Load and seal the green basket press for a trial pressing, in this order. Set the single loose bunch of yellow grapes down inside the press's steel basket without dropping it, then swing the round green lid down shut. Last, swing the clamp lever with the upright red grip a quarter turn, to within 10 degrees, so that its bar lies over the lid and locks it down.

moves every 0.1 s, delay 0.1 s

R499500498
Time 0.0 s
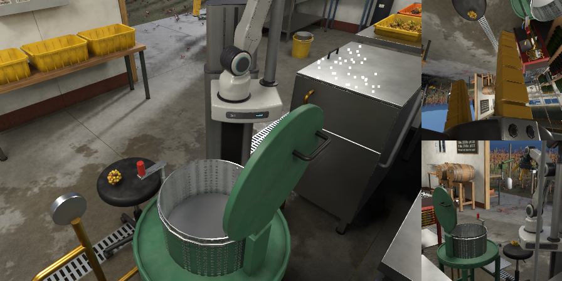C537 R471556513448581473556508418100e555538557

R493512499500501500500
R485529499501503499500
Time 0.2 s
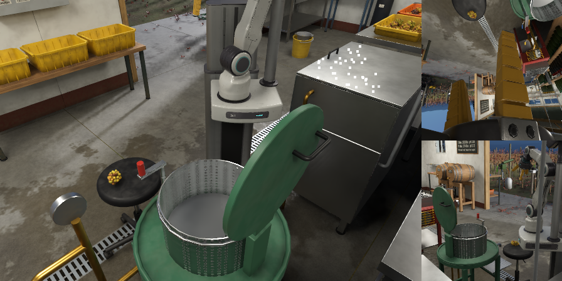C537 R471557513448581473556508418101e555538557

R478542499503501499500
R475548499505497501500
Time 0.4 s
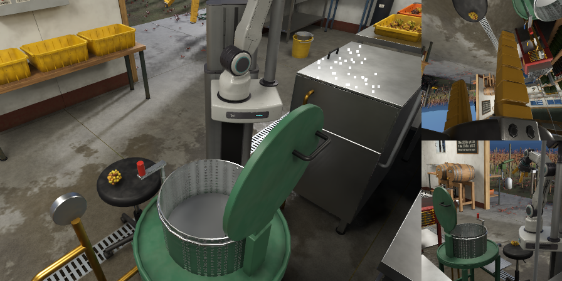C537 R468564513449582475554508416100e555537556

R475550499507495502500
R475551499507494501500
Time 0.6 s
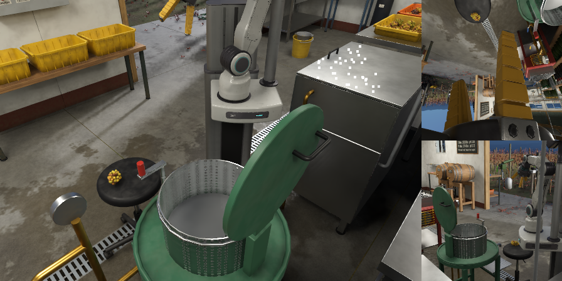C537 R462575513449582477557512419100e553537555

R475551500507494501500
R475550500507493501500
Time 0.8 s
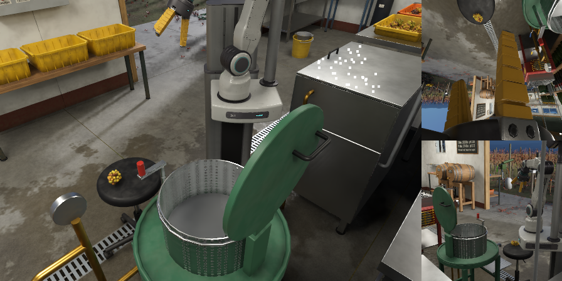C537 R458583513449583478559515421100e550535552

R475550500507493502500
R475550499507493501500
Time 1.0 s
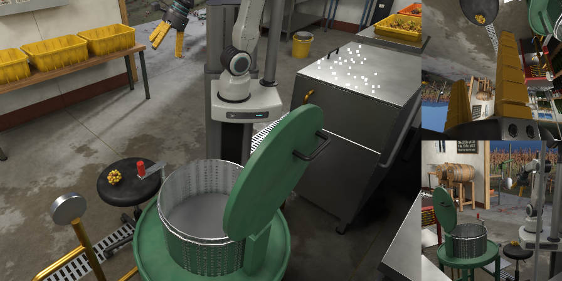C537 R452596513450584480564521426100e545533549

R475550499507492501500
R475551500507492501500
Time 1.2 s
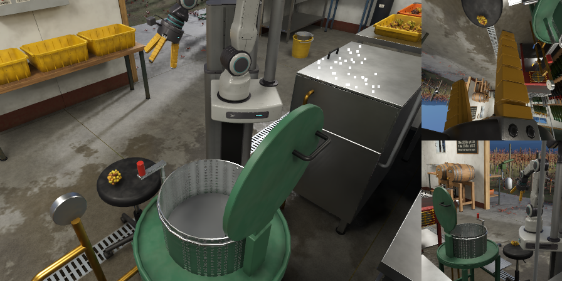C537 R447607513450585482568525431100e537532546

R475551500507492501500
R475550500507492501500
